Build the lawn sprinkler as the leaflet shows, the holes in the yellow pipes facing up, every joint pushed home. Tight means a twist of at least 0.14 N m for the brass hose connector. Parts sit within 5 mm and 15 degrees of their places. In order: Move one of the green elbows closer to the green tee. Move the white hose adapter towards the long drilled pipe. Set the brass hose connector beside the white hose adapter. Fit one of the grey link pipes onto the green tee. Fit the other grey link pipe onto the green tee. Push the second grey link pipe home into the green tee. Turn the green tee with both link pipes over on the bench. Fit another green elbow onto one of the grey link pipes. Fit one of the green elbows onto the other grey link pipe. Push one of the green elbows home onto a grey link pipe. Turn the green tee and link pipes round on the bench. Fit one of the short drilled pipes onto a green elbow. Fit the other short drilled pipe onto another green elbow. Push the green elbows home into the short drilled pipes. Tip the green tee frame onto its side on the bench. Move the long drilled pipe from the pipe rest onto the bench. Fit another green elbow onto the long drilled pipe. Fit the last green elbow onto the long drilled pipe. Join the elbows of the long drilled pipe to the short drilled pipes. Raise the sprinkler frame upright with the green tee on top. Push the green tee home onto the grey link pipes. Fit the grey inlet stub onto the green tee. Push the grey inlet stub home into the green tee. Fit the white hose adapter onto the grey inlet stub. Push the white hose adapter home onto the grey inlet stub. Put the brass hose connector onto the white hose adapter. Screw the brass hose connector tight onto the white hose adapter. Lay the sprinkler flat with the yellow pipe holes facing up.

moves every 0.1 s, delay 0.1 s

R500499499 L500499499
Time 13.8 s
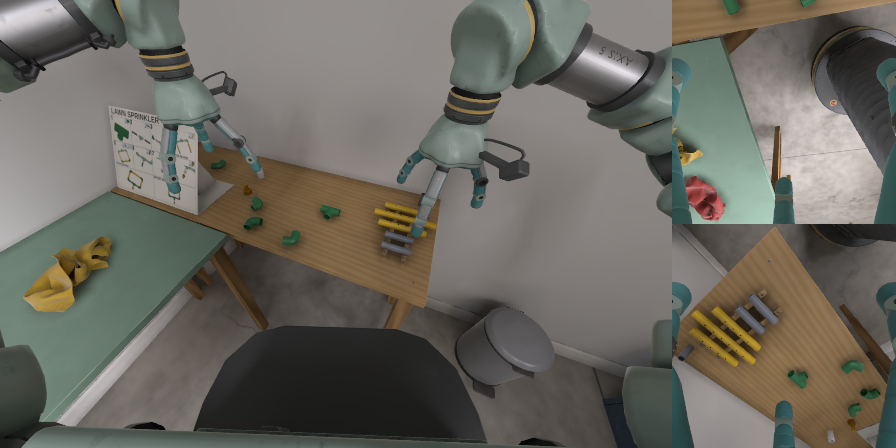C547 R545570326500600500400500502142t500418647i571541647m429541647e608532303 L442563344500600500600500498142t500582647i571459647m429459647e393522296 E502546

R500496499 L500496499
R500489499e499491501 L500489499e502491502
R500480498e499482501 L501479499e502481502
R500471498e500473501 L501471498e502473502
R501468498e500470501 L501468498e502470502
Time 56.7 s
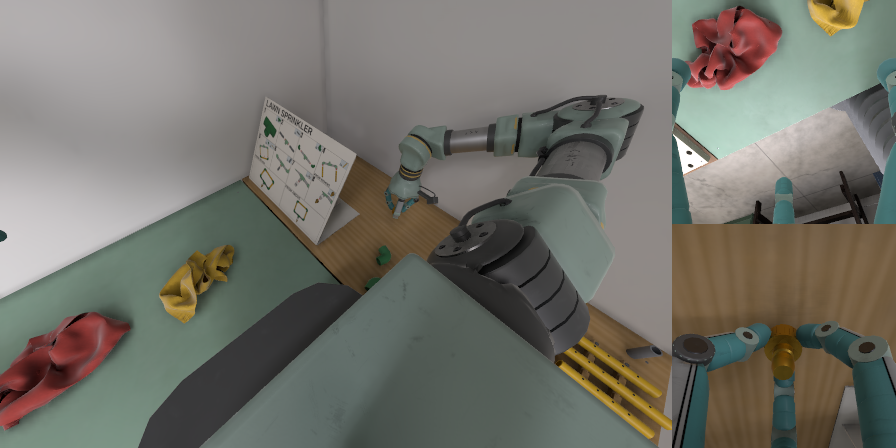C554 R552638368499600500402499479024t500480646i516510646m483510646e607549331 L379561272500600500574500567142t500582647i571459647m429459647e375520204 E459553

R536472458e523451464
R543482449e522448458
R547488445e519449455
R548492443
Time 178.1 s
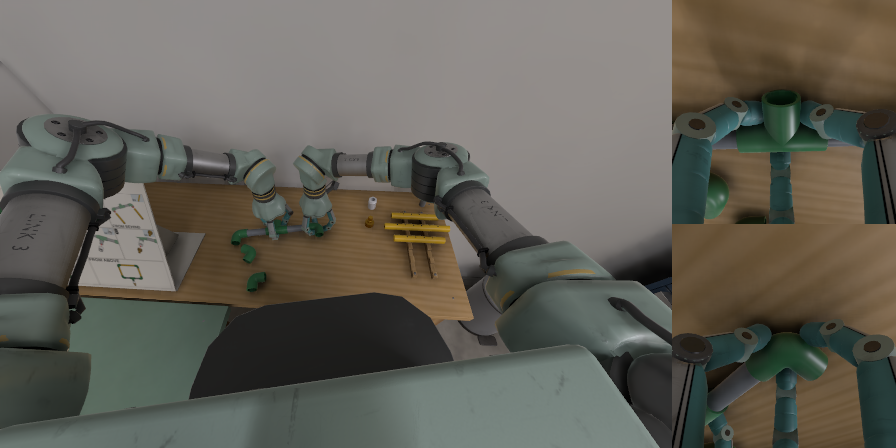C554 R486649355498600496538497407028t500480645i519512646m482513646e550571329 L454649354501600501580498559030t500519644i517487646m478483645e414550310 E493553

R489499496
R489499496
L506500498501501498500
L506500498
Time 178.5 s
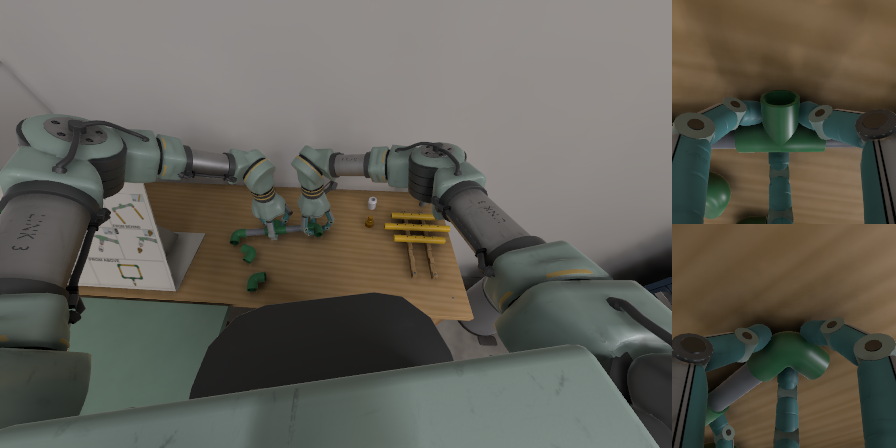C554 R485649355498600496538497407028t500480645i521511646m484514645e548571329 L454649354500600501580499560030t500518644i518486646m479482645e414550310 E493553

R495499498i475495489m517483488
R499499498
R502499498
R504499499i475496489m516482488
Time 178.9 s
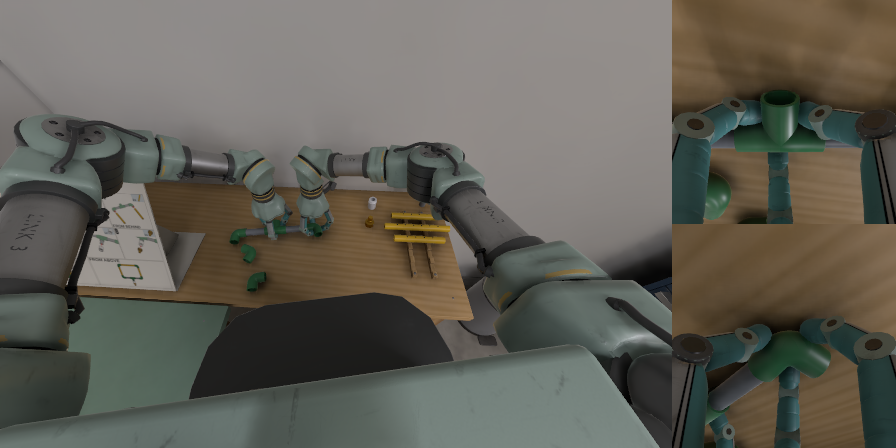C554 R485649355498600496538497408028t500480645i522510646m484514645e548571329 L454649354501600502581498559030t500518644i518486646m479482645e413550310 E493553

R504499499 Lt500478487i457518466
hold
hold
hold
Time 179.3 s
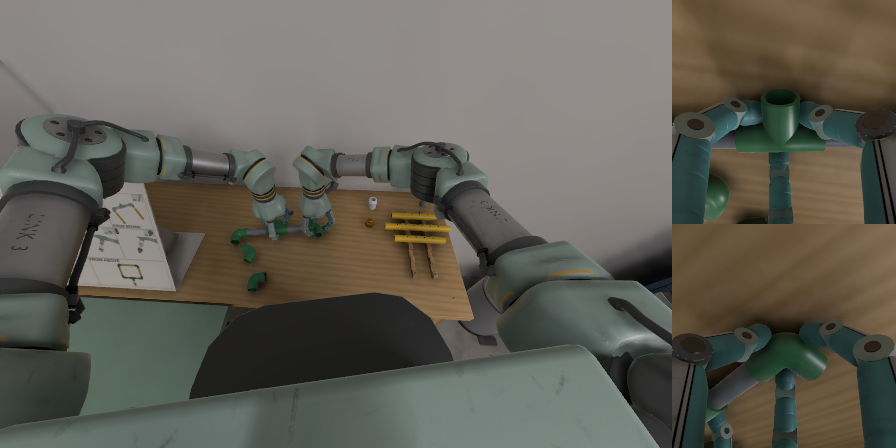C554 R486649355497600496538497408027t500480645i519512646m481512646e550571329 L455649354501600502581498559030t500519644i518486646m479482645e414550310 E493553

hold
R498499499
R496499499
R494499499
R493499498
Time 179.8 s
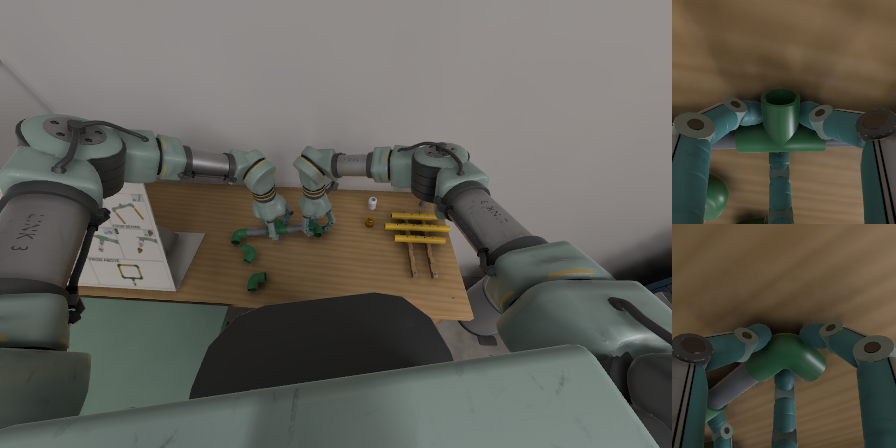C554 R486649355497600496538497408027t500480645i518512646m481512646e550571329 L455649354501600502581498559030t500519644i518486646m479483645e414550310 E493553

R492499498
R491499498
R490499498
R490499497
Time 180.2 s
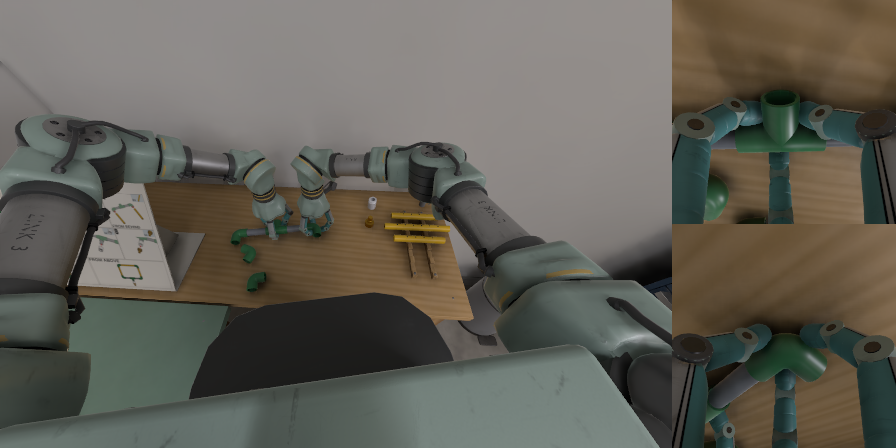C554 R485649355498600496538497408027t500480645i518512646m481513646e548571329 L454649354501600502581498559030t500519644i518486646m479482645e413550310 E493553

R491499497500501501500
R493499496500503501500 Lt501478487i457518465m542526466
R494499497500502501500
R494499497500500501500
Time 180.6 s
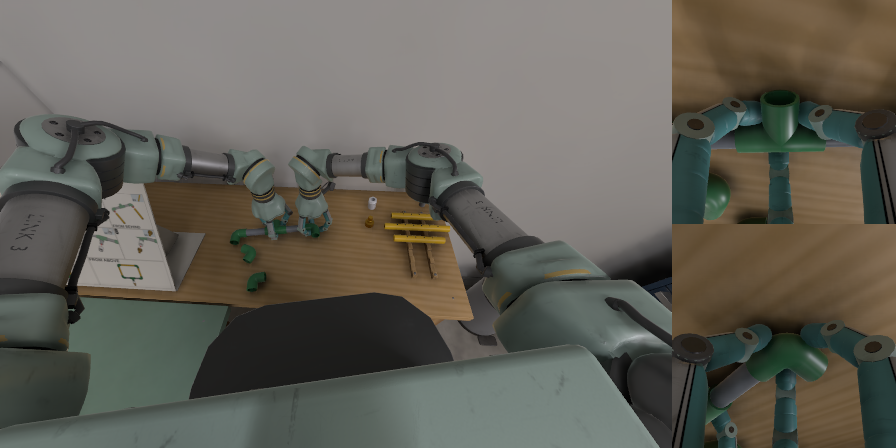C554 R484649355498600496537497407028t500481645i519513646m481513646e547571329 L454649354501600502580498559030t500518644i518486646m479482645e413550310 E493553

R494499498500497501500
R494499499500495501500
R494499499500495501500
hold
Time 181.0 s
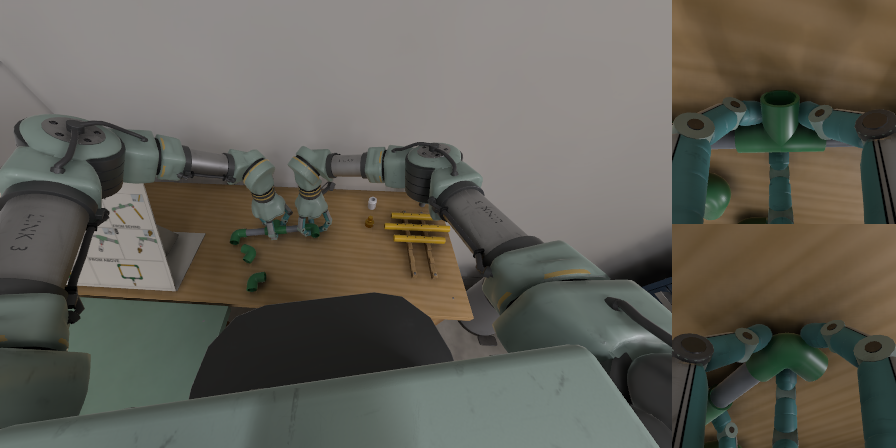C554 R483649355498600496539497408028t500481645i519513646m481513646e546571329 L454649354501600502581498559030t500518644i518486646m479482645e413550310 E493553

hold
R494499498500500502500
R495499497500502502500
R495499497500503502500
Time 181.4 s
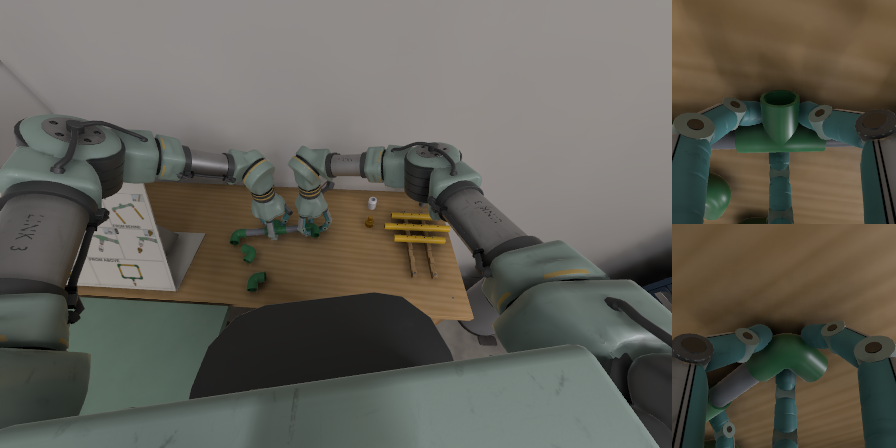C554 R483649355498600496540497408028t500481645i519513646m481513646e546571329 L454649354501600502581498559030t500518644i518486646m479482645e413550310 E493553

hold
R495499498500500501500
R498499498
R501499498
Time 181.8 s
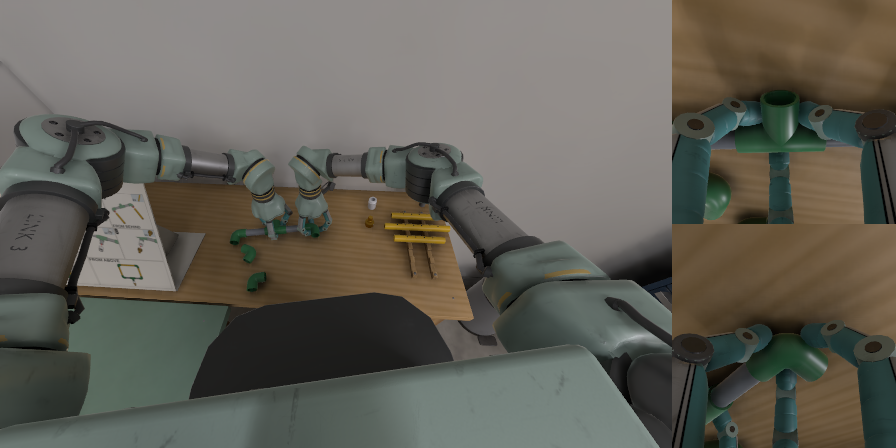C554 R483649355497600496538497407028t500481645i519513646m481513646e547571329 L454649354501600502581498559030t500518644i518486646m479482645e413550310 E493553

R504499499
R506499499
hold
R504499499
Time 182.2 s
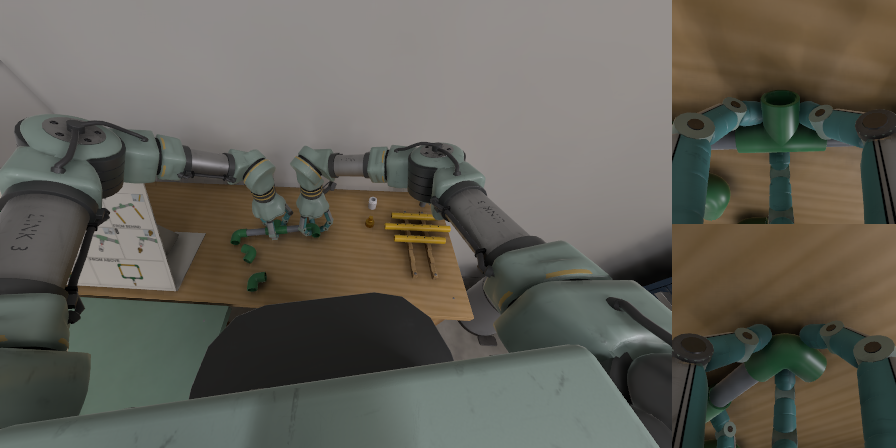C554 R485649355497600496539497408027t500480645i518512645m480512646e549571329 L455649354502600502581498559030t500519644i517486645m478483645e414550310 E493553

Ri480495491m521485488
hold
hold
Rt500508497i485495494m517489491 Lt501478487i457517465
Rt500503499i495499498m506496498
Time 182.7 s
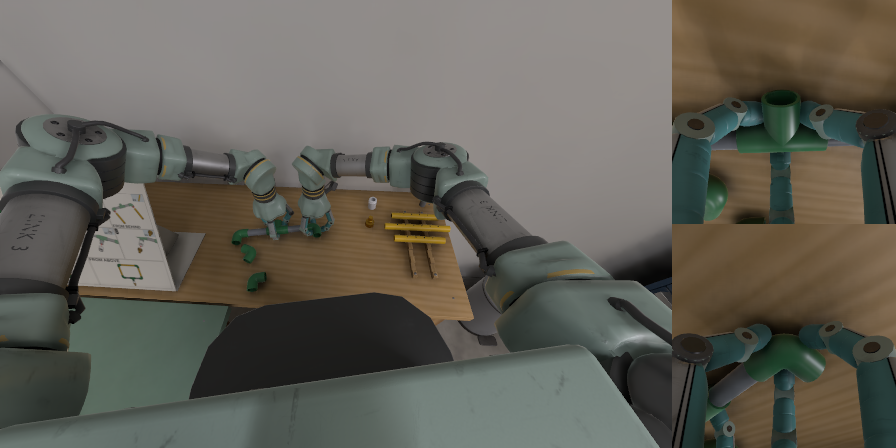C554 R485649355497600496539497408028t500480645i518512646m480512646e550571329 L455649354502600502581497559030t500519644i517487645m478484645e414550310 E493553

Rt500499500i501500500m499500500
Rt500498500i502501500m498501500
Rt500497500i502502500m497501500
Rt500496500i503502500m497501500
Rt500494500i505503500m496502500
Rt500495501m498501500
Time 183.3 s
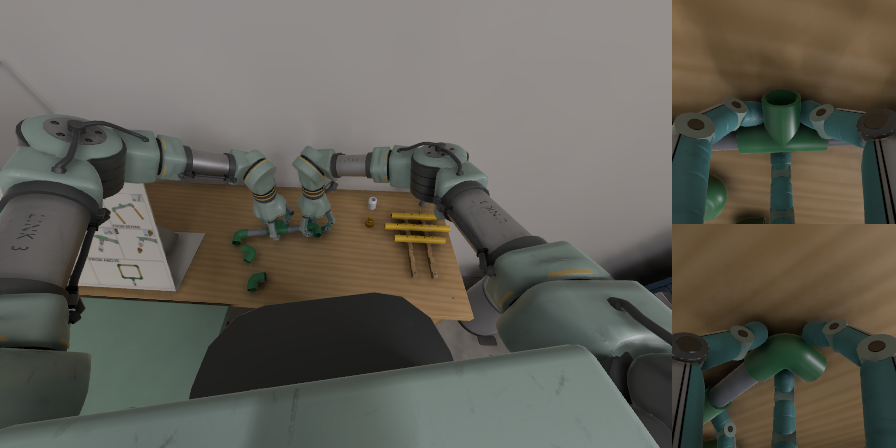C554 R485649355497600496539497408035t500476646i521514646m477514647e550571329 L455649354502600502581497559030t500520644i517487645m478484645e414550310 E493553

Rt500496501i503501501
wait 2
Ri501499500
R501496500
R504485500i502499500
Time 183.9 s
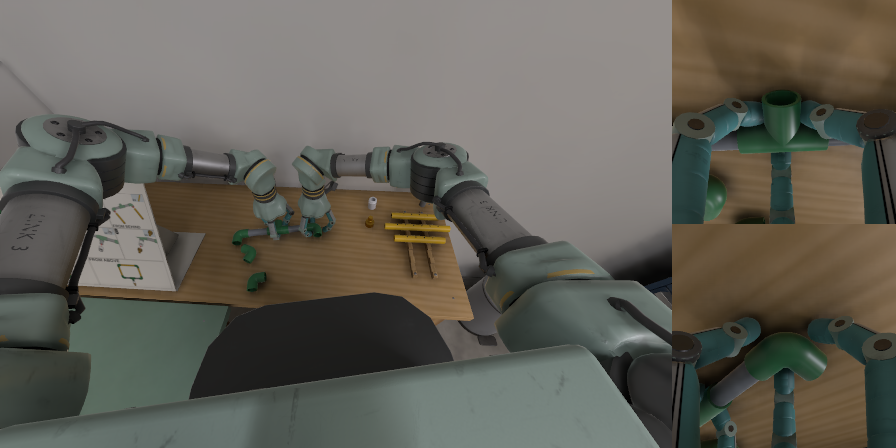C554 R485649355497600496538497408043t500471647i525515647m475515647e549571329 L455649354502600502581497559030t500520644i517487645m478484645e414550310 E493553

R507470500i501500500
R510455499e512476505
R510445498501499500500
R508438496
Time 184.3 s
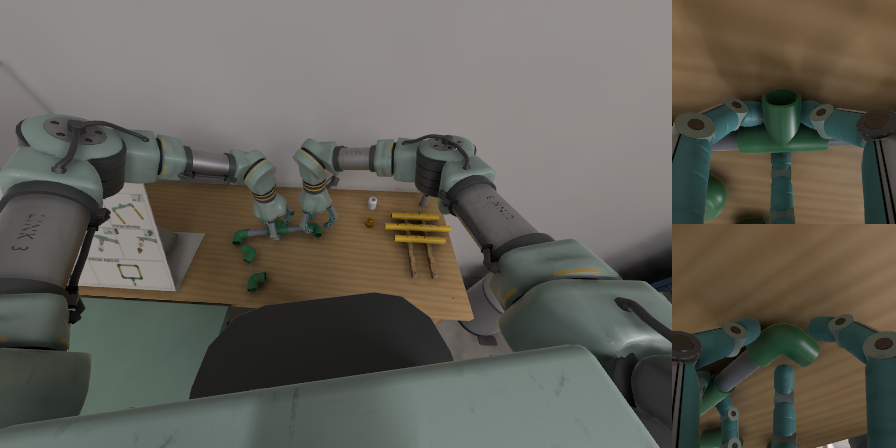C554 R487642355497600496538497408044t500470647i526515647m475515647e552567330 L456649354502600502581497559030t500520644i517487645m478484645e414550309 E493553

R507433495501498499500 L501497498
R505430493500497499500 L501485498
R505430493500497499500 L501470499
R504430493500497500500 L501454499500500497500t501477488i459517466m545523464
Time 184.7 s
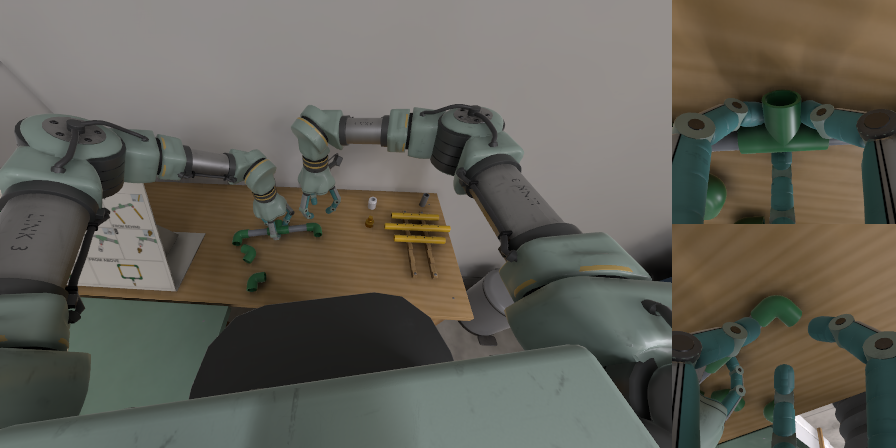C554 R489620354497600497541498409044t500470647i526515647m475515647e557551331 L456647353502600502581497559030t500520644i516487645m477485646e413548309 E493553

R504431492500497500500 L501446498500500494500
R504431492500497500500 L503446497501500487500
R504432492500497499500 L504449497501500481500
R503432493 L505454496501501477500e463497479
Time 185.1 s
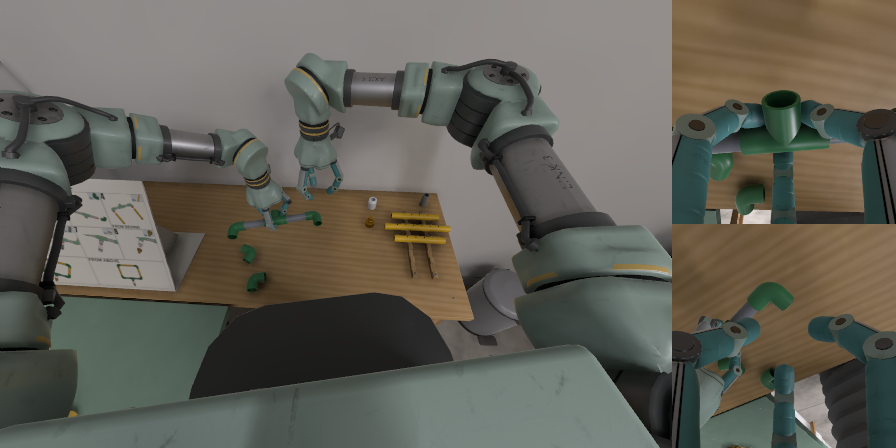C554 R490599352497600497543499410044t500470647i526515647m475515647e558536329 L456632353510599503580491559030t500520645i515487645m476485646e406540305 E493553

R503432493500498499500 L505457496501502475500e463503478
R503432493500497499500 L505459496502501474500e465507478
R504432493 L506460496502501473500i460518467
R504432492500497500500 L507462496502501473500
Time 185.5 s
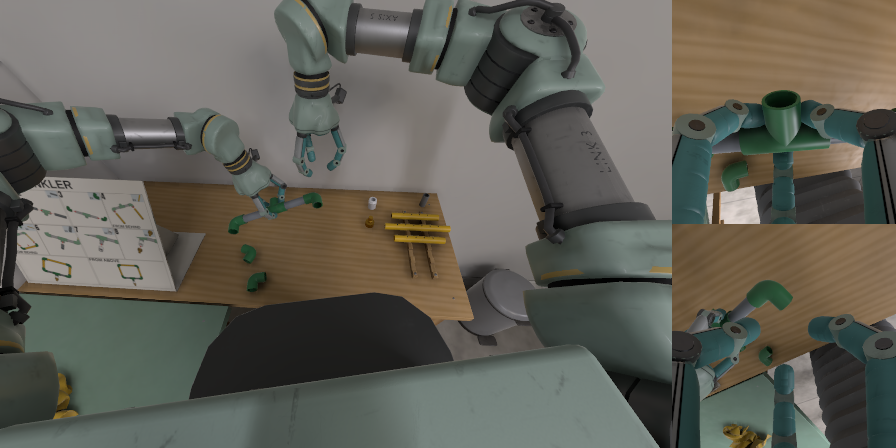C554 R491580351498600497545498411044t500470647i526515647m475515647e558526327 L458620353532595504577472557030t500520645i515487645m476485646e397540299 E493553

R505431492 L508463496502501473500
R505431492501497500500 L510467495502501473500i461518467m546521463
R505433492 L514472494502501473500
R506442490501497499500 L519478492502501474500
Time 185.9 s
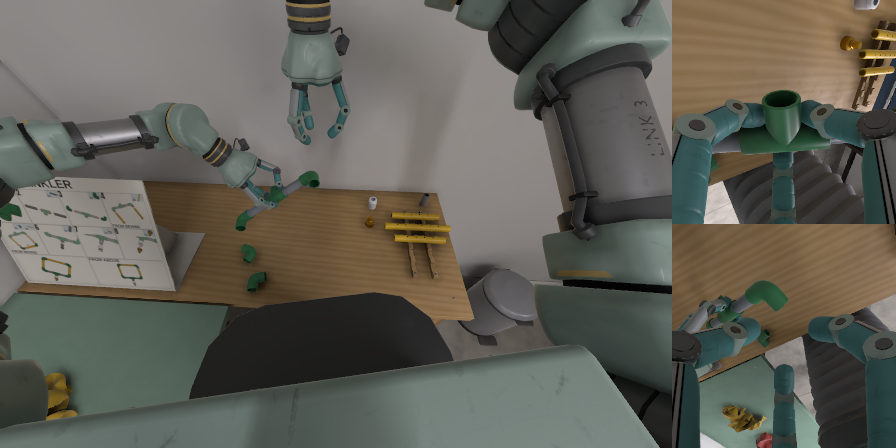C554 R492556349499600498548499412044t500470647i526515647m475515647e556508319 L462607352561579506564447555030t500520645i516487645m477485646e386548291 E493553

R508456486500496499500 L523483491502501474500
R511480483500496499500 L528489489502501474500
R513505480500495499500 L531494488502501473500
R513530480501496500500e524521513 L534499488502501473500
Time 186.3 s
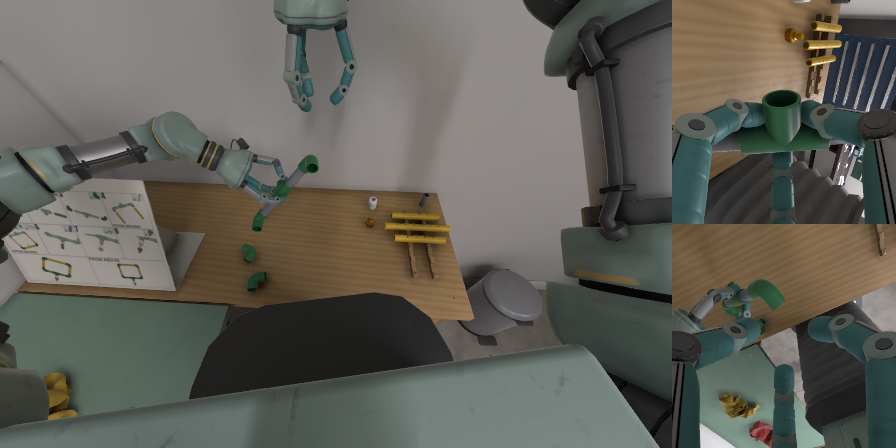C554 R494544346500600498551499414044t500470647i526515647m475515647e556502315 L468602350579562506549431553030t500520645i516487645m477485646e383555288 E493553

R512546481501496500500e525532519 L534504488502500473500
R509553483 L532510489502500473500
R504551485500498500500 L529517489502500473500
R495542486 L525523491502500474500
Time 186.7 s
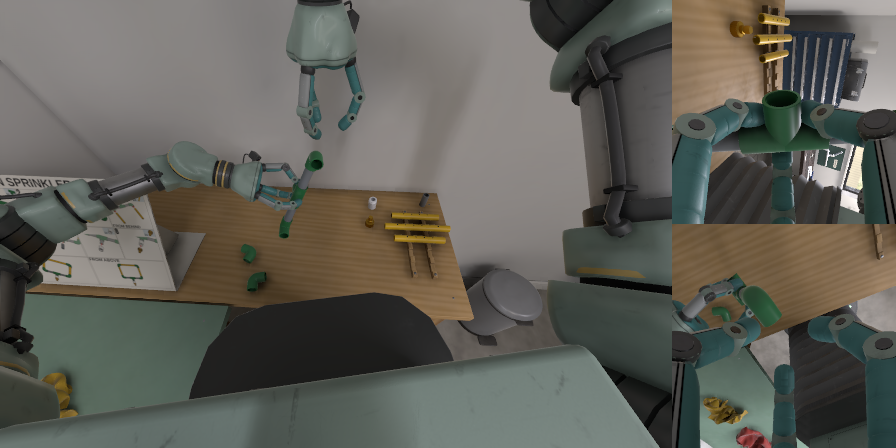C554 R498558339500600499555499416044t500470647i526515647m475515647e565512321 L480603346594533507525418551030t500520645i516487645m477485646e384576285 E493553

R486532488 L521528492502500475500
R478522491500499500500 L516528493502500478500
R475514493 L513526494502500481500i461519468m546521463
R481507496 L509523496501500487500
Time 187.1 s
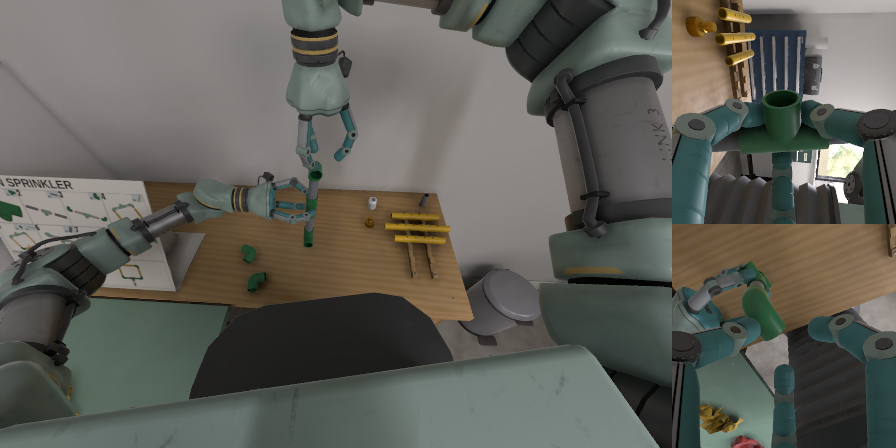C554 R494568336500600499556499417044t500470647i526515647m475515647e563517323 L486610344599510507506413549030t500520645i516487645m477485646e389592282 E493553

R489503497 L506521497501500492500
L504514498m546522461
hold
Lm546522463
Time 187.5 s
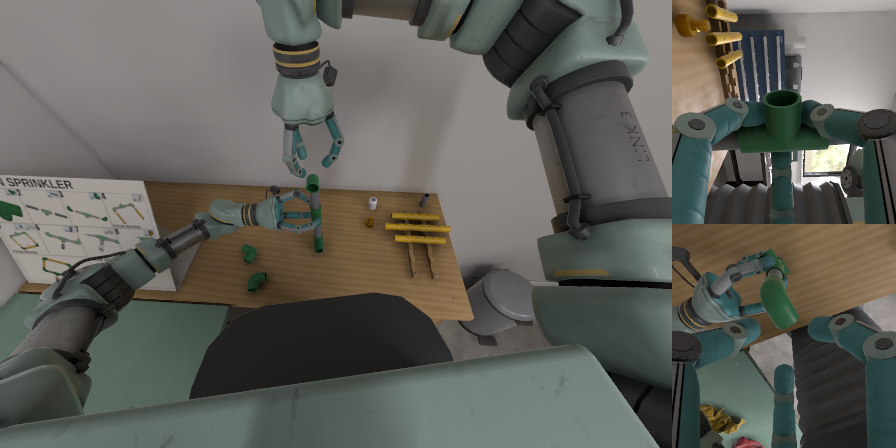C554 R489570336501600499556499417044t500470647i526515647m475515647e558518324 L488617343600498507495412548030t500520645i517488645m478484646e395602280 E493553

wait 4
R502499499
hold
hold
R502498498t500505500i496498500m504497500
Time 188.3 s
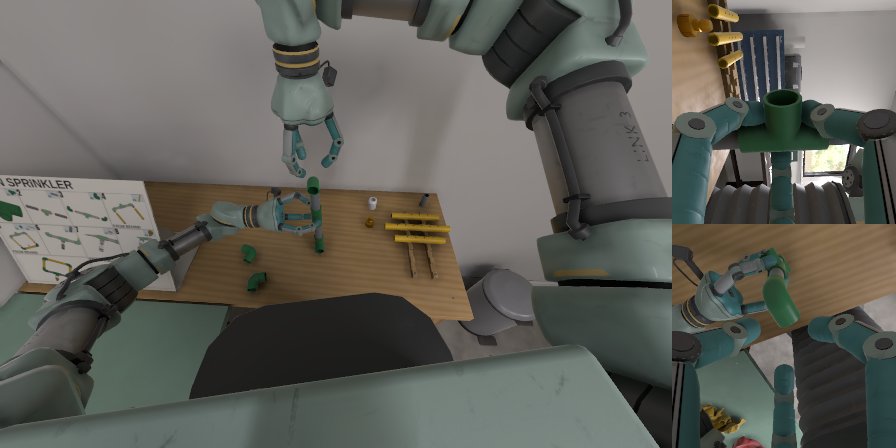C554 R489570336500600499556499417044t500470647i526515647m475515647e558518324 L488618343600498507495412548030t500520645i517488645m478484646e395602280 E493553

hold
Rt500505500i496498500m504497500
Rt500505500i496498500m504498500
Rt500505500i496498500m504498500
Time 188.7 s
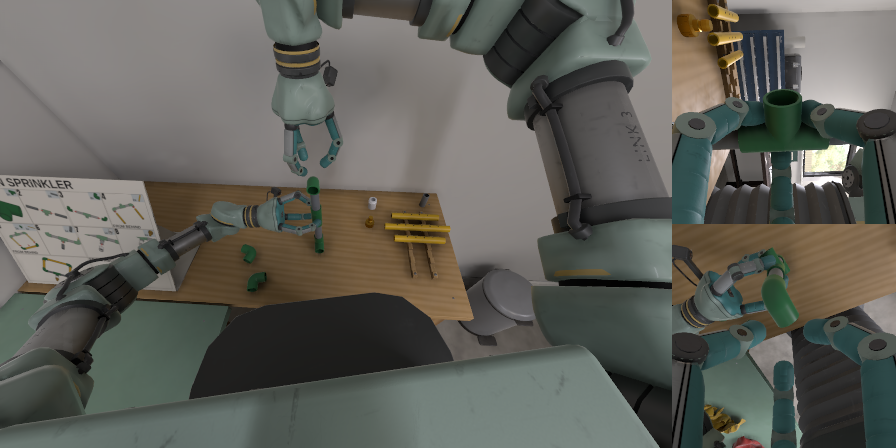C554 R489570336500600499556499417034t500476647i522513647m478512647e558518324 L488618343600498507495412548030t500520645i517488645m478484646e395602280 E493553

Rt500505500i496498500m505498500
Rt500505500i496498500m505498500
Rt500505500i496498500m504497500
Rt500505500i496498500m504497500
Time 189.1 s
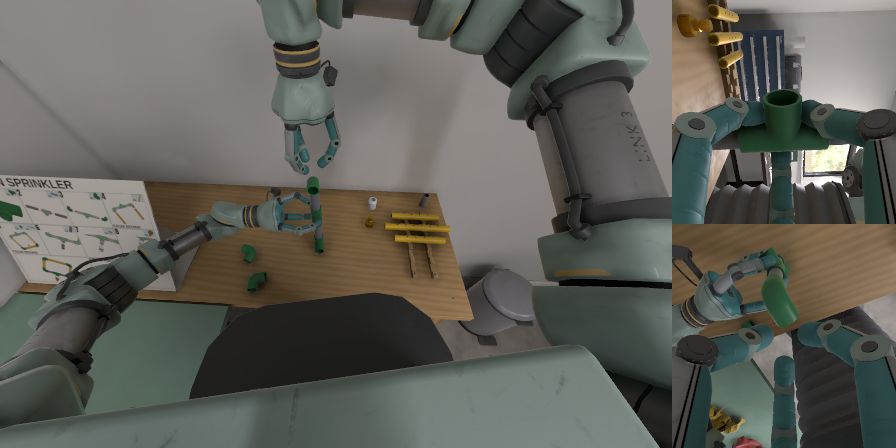C554 R489570336500600499556499417022t500482647i518510647m484510647e558518324 L488618343600498507495412548030t500520645i517488645m478484646e395602280 E493553

Rt500505500i496497500m505497500
Rt500505500i496497500m505497500
Rt500505500i495497500m505497500
Rt500505500i495498500m505497500
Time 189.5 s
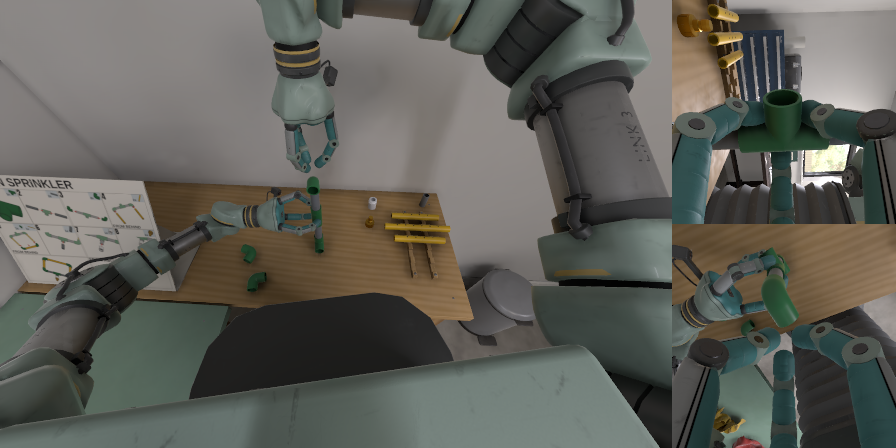C554 R489570336500600499556499417010t500489647i513507647m489506647e558518324 L488618343600498507495412548030t500520645i517488645m478484646e395602280 E493553

Rt500505500i495498500m505497500
Rt500505500i495497500m505497500
Ri495497500
R501504499i495497500m504498499
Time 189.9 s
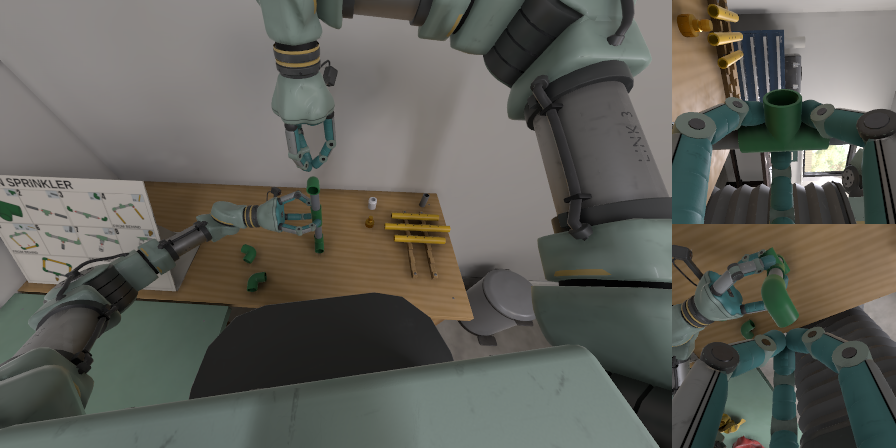C554 R489570336500600499556499417000t500493648i508505648m493504648e558518324 L488618343600498507495412548030t500520645i517488645m478484646e395602280 E493553

R501513499t500506498i494496497m508495496
R501521499t500505497m507496496
R502524499t500504498i496497497m506496497 L501499499
R502522499t500504498
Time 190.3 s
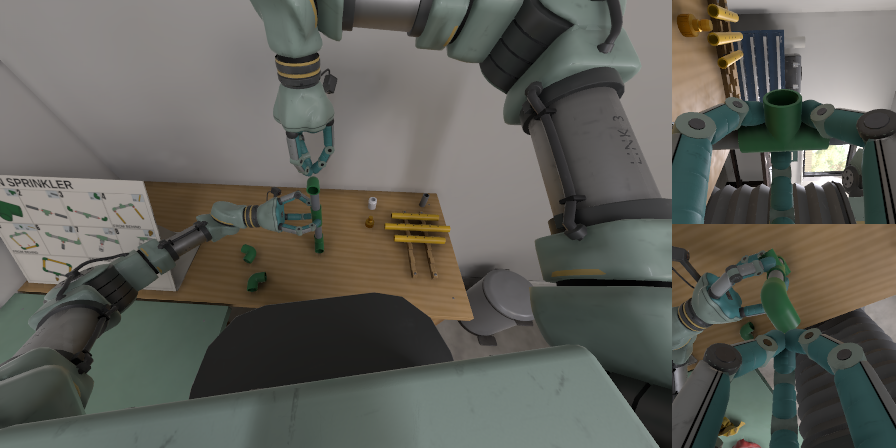C554 R489574336500600499556499417000t500494648i507504648m494504648e558520325 L488618343600498507495412548030t500520645i517488645m478484646e395602280 E493553

R501518499t500505497i495497497m507496496
R501516499
R501518499 L501501499
R501520499t500506498i494496497m507495496 L501502499i460518468m545522461
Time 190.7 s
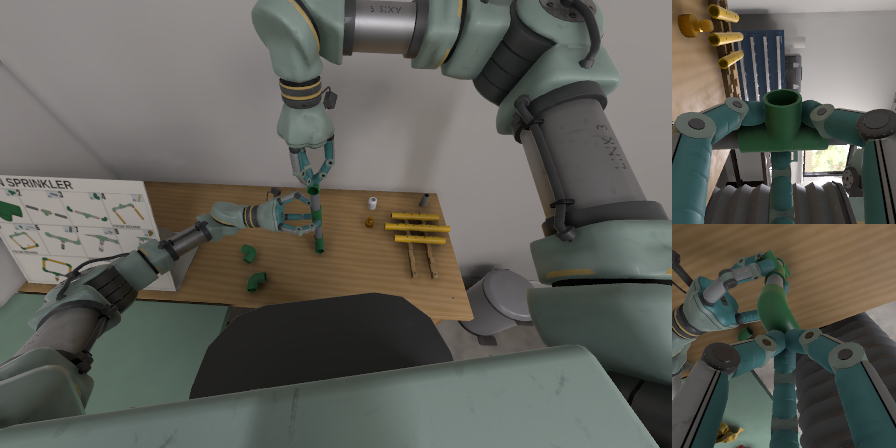C554 R489580336500600499556499417000t500494647i507504648m495504647e559524327 L488618344600498507495412548030t500520645i517488645m478484646e395602280 E493553

R502526499t500508496i491495494m509493494 L501504498
R502532500t500514493i483490489m517489489 L501504499
R503535501t500518490i478487484m522485484 L501504500m545522463
R503534501t500517490
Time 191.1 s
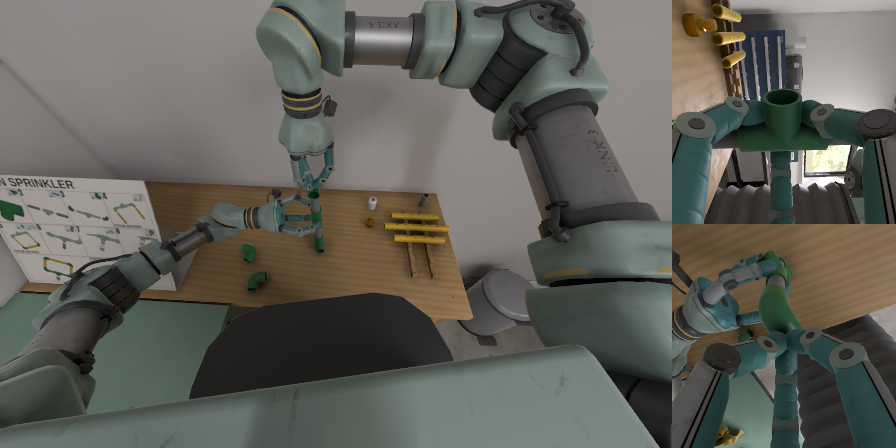C553 R489584336499600500556500417000t500496646i507505647m496505646e559528328 L488620344600498507495412548030t500520645i517488645m479484645e396603281 E493553

R503530500
R501500501500500500500 L501499500500500500500m545523462
hold
hold
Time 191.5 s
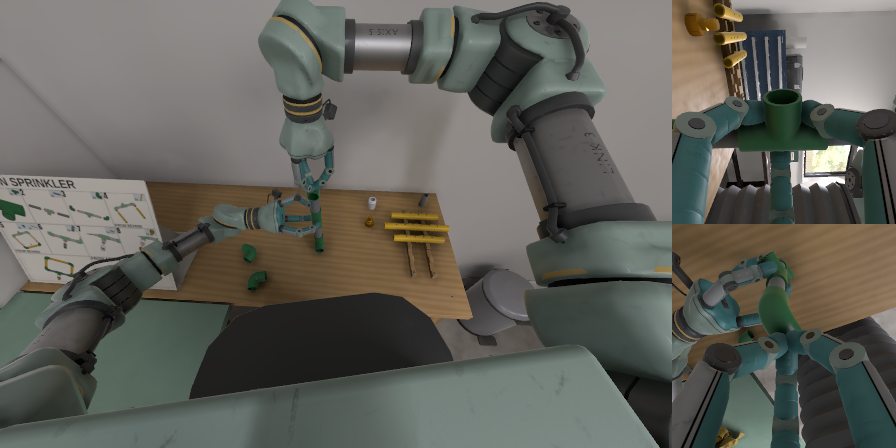C553 R489584337499600500556501417000t500496646i507504647m496505646e559528329 L488620345600498507495412548030t500520645i517488645m479484645e396604282 E493553

hold
R501501497
Rm520486485
R501500498t500508494i487492490m512491490 L501499499
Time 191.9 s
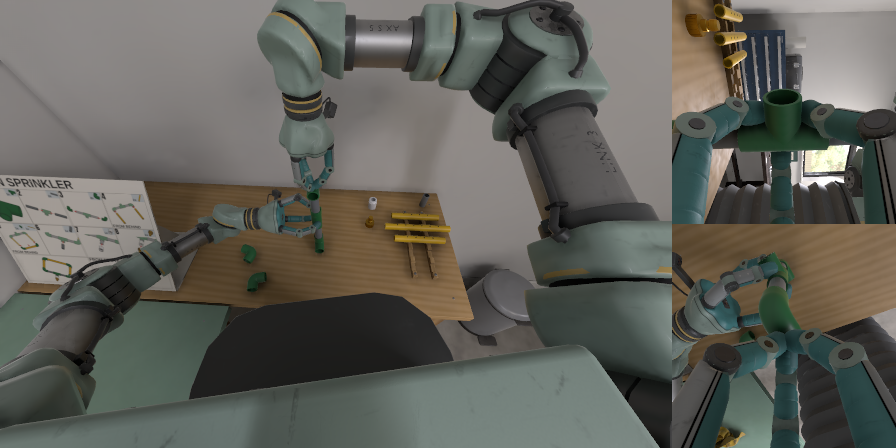C554 R489584336499600500556501417000t500495647i507504647m496505647e559527328 L488620344600498507495413548030t500520645i517488645m478484645e396603280 E493553

R502497499t500489499i505503497m493502498
R507489500500501500500t500475500i519511500m478510500
R515482500500503500500i521513501m477512501
R530491500500507500500t500483501
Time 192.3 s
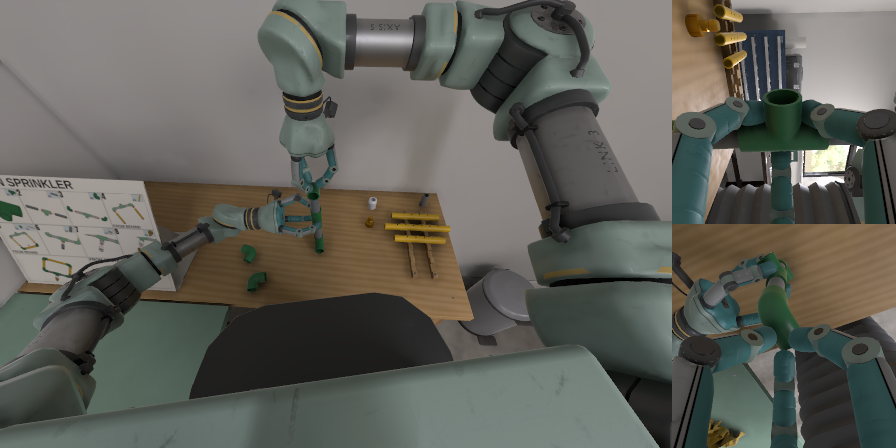C554 R490583336499600500556500417023t500479646i516509646m484509646e560527327 L488620344600498507495413548030t500521645i517488645m478484646e396603280 E493553

R544509501500510500500 L501497498
R555526502500512500500 L501485499
R560535503499513500500 L501472499500500501500
R561537502499513500500t500499500 L500462499497500503500
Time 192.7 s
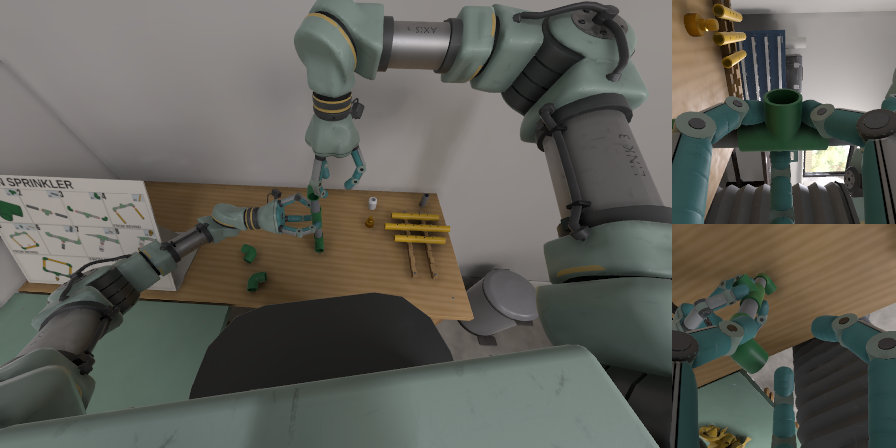C554 R502586337499600500547501412049t500468647i528516647m472516647e570528327 L488619344600498507495412548030t500521645i518488645m479484645e395603280 E493553

R561539501499514500500 L498462496494500506500i459516468m544523463
R561538501500514500500 L495473494489500511500
R561538501500514499500 L493486493485499514500
R561538502500514499500 L492499492483498517500
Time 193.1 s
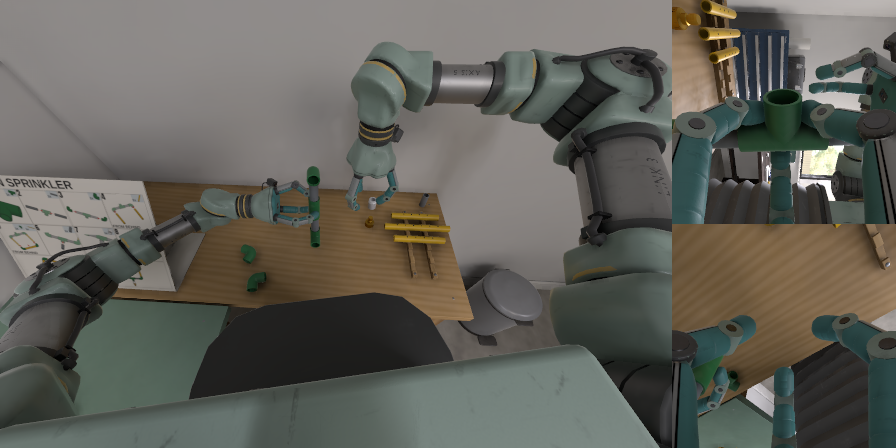C554 R523599339499600499531500405050t500467647i528517647m472516647e593539323 L487609343599508507503417556030t500520645i517488645m479484645e388592281 E493553

R560538503500514499500 L492507492482497517500
R560539503499514499500 L492511492482496518500
R560539502499513500500 L492512491482496518500
R561538502500513500500 L491512492482495518500
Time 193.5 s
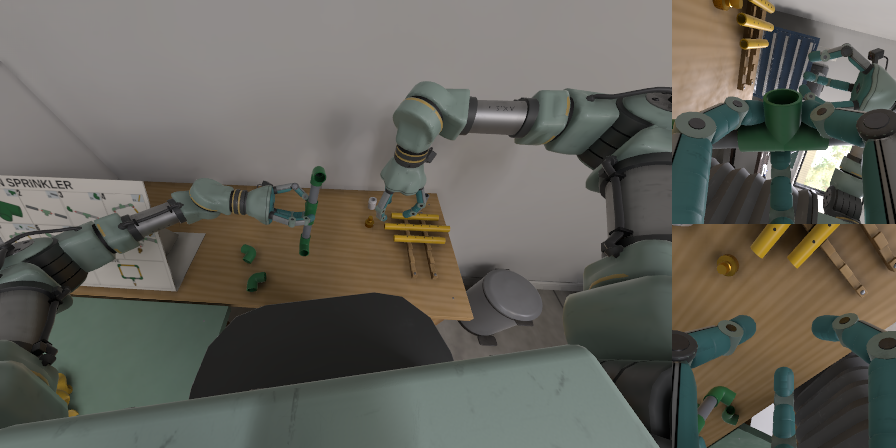C554 R542612340500600499517499401050t500467647i528517647m472516647e608546315 L484612340596528507514432572030t500520645i517488645m479484645e384581283 E493553

R561538502500513500500 L492512491483494518500
R560538502500514499500 L492513492483493518500
R558537502500513499500 L492513491484492519500e502456514
R547536501500511499500 L491513492484491519500
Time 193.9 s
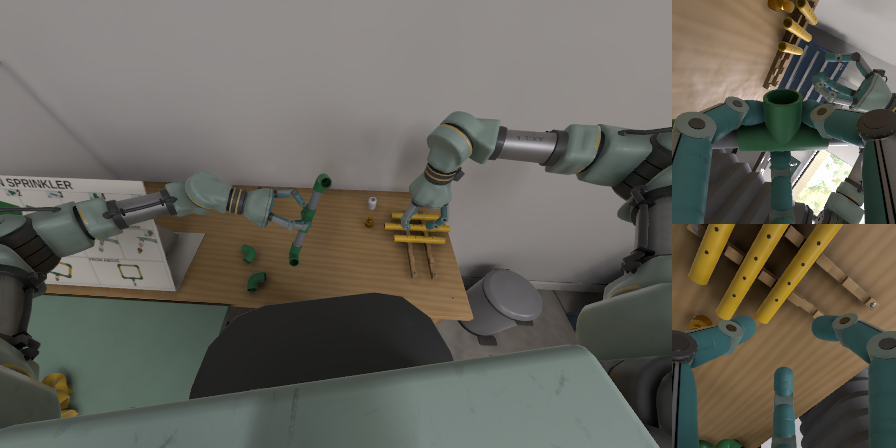C554 R558622341499600498504499400050t500467647i528517647m472516647e618552308 L482617338589544506520447583030t500520645i517488645m479484645e382573285 E493553

R533532500500508499500 L491513492484490519500
R518523499 L491513492484489518500
R508513500 L492513492485489518500
L492513492486488518500
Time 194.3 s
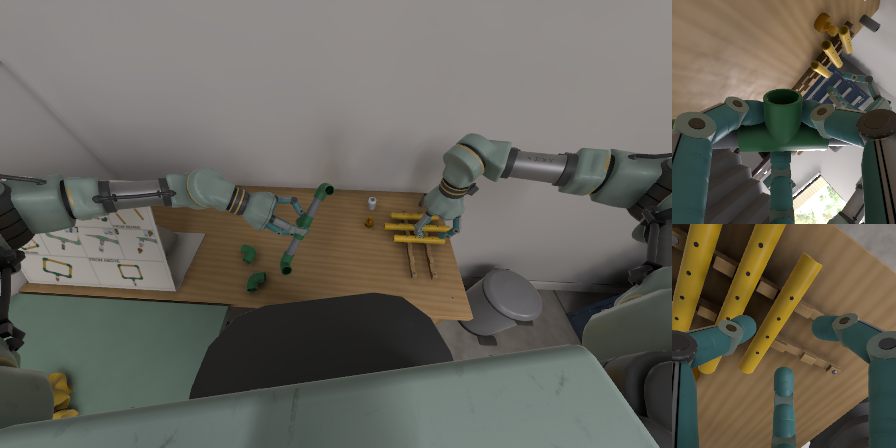C554 R569632342500600498496498400050t500467647i528517647m472516647e624557301 L479622336578562506519467592030t500521645i517488645m479484645e383559289 E493553

L492513491487488518500
L492513491487487519500
L492513491488486519500
L492513492488486519500t500476487i458516468m544524463e534464519
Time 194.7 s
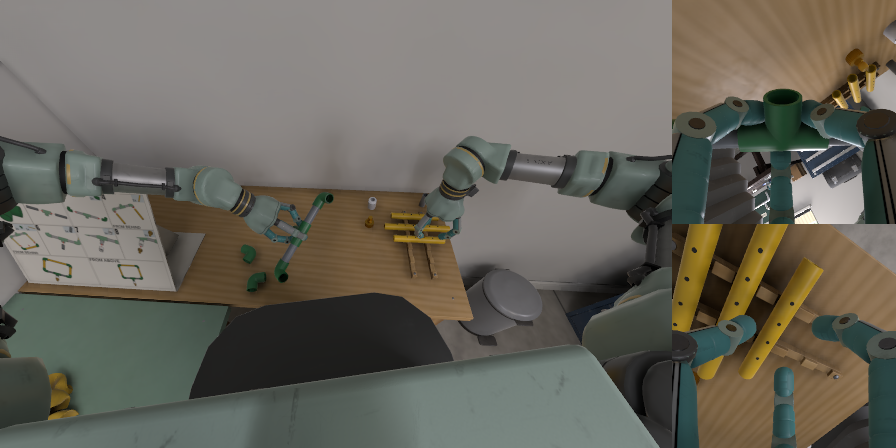C554 R570633342500600498495498400050t500467647i528517647m472516647e624558301 L476627334564576505512484598030t500521645i517488645m479484645e390545295 E493553

L492514492489485519500e532473517
L492514492490485518500e530481515
L492514492491484519500e530485515
L492514492492483519500e529489514
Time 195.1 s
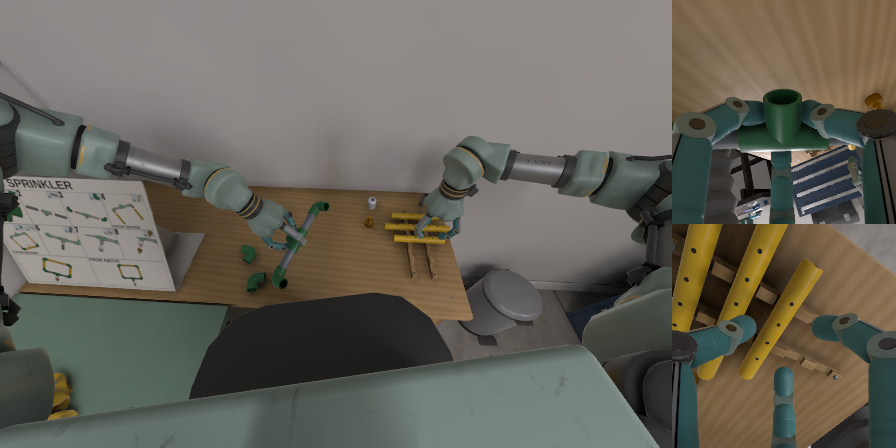C554 R569633342500600498495498400050t500467647i528517647m472516647e624558301 L473633331545589504496498600030t500521645i517488645m478484646e402533301 E493553

L493513491493483519500e526495513
L493514491494483518500e525502513
L493514491494482518500e521508512
L492514492495482518500e520511512
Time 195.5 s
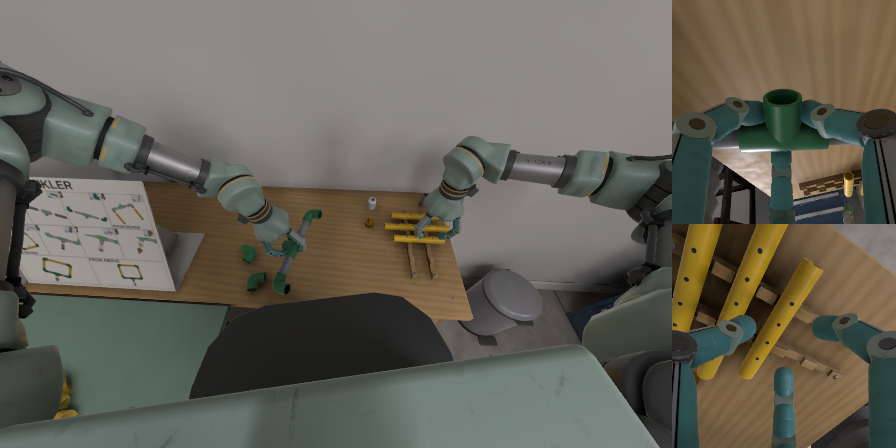C554 R569633342500600498495498400050t500467647i528517647m472516647e624558301 L471637329528596503480503598030t500521645i517488645m478484646e408531304 E493553

L493514492496482518500e520514512
L493514493498485516500e518516511
L495514494499488513500e515520510
L496514495499491510500e507520507
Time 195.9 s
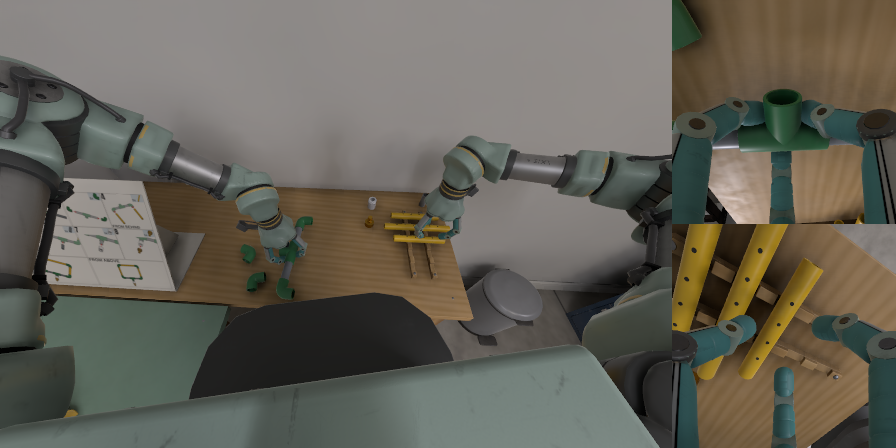C554 R569633342500600498495498400050t500467647i528517647m472516647e624558301 L468642327509600502462502593030t500521645i517488645m478485646e414534308 E493553

L498513497e503521505
L498514497500497503500e502522504
L499514498e498519502
L499510498e497516501
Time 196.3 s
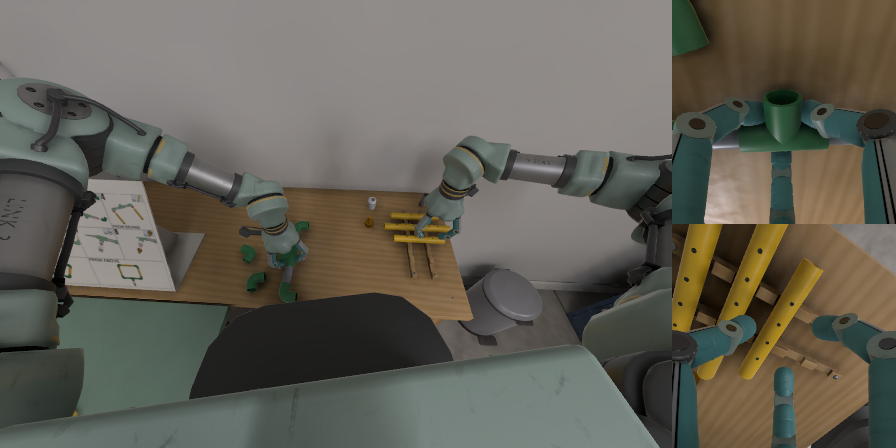C554 R569633342500600498495498400050t500467647i528517647m472516647e624558301 L467647326502600501456500590030t500521645i517488645m478485646e415542310 E493553

Le500509501
L499501499
hold
hold
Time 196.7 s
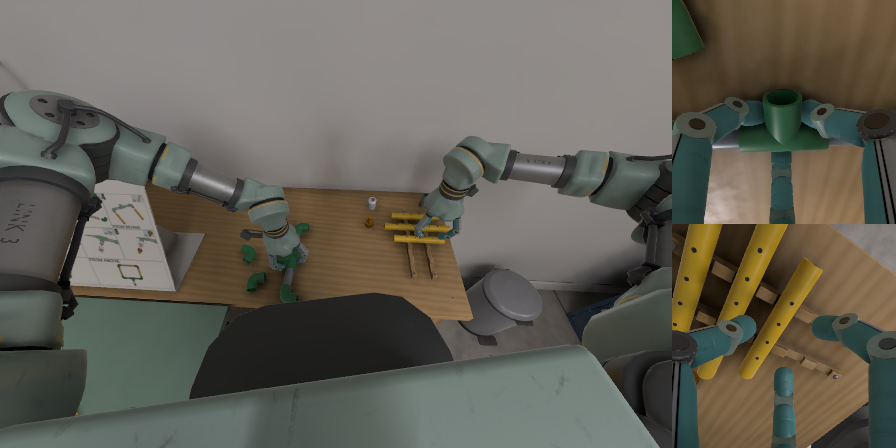C554 R569633342500600498495498400050t500467647i528517647m472516647e624558301 L467649326502600502456499590030t500520645i517488645m478485646e415544310 E493553

hold
hold
hold
R497498499
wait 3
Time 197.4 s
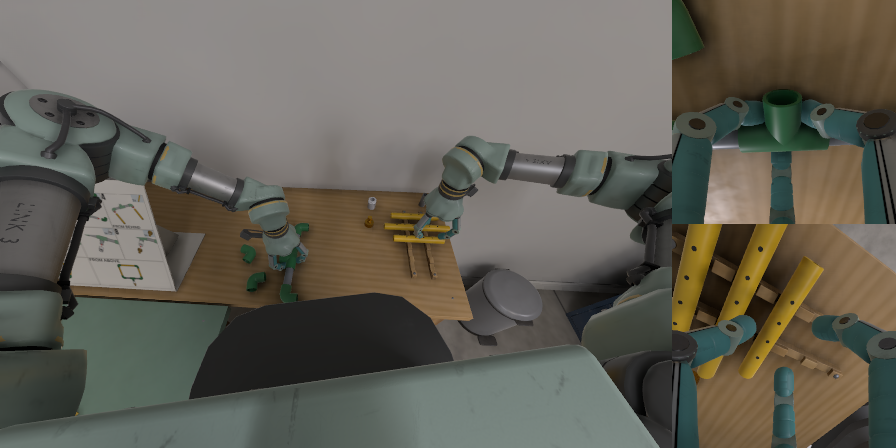C554 R569633342500600498495498400050t500467647i528517647m472516647e623558302 L467649326502600502456499590030t500520645i517488645m478484646e415544310 E493553

hold
Lt500484492i471514482m533517480
Lt500496498i492503497m509505497e499506500
Lt500501500i500499500m499500500e495509499
Lt500502500i501499500m499499500
Lt500503500i502498500m498498500
